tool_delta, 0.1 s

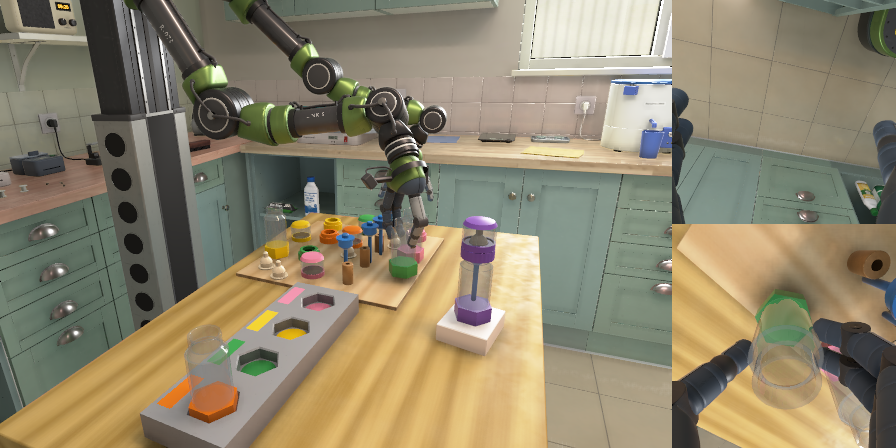R 123 307 797, 0 100 0, -40 0 92, 40, tips 0 -29 145, 12 28 146, -12 28 147. L 203 367 1300, 0 100 0, -96 0 26, 126, tips 0 75 145, 12 -74 147, -12 -74 147. Base. Camera 1262, -1 33 94, 100 2 0

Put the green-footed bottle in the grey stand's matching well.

R514493478500500500485t500512497i500490498m500489498 L500500500 B500500500
